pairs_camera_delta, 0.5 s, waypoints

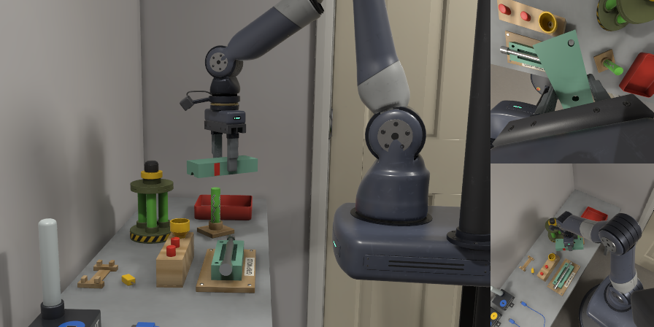R -46 0 1155, 0 98 17, -51 -15 85, 58. Base. Camera 402, 1 -99 -17

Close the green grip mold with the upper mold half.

position x=+8 y=+56 z=-77 rotation rx=+0.1 ry=-32.3 rz=-5.8 grip=-10 | base forward=+0 left=+0 turn_left=+0.0
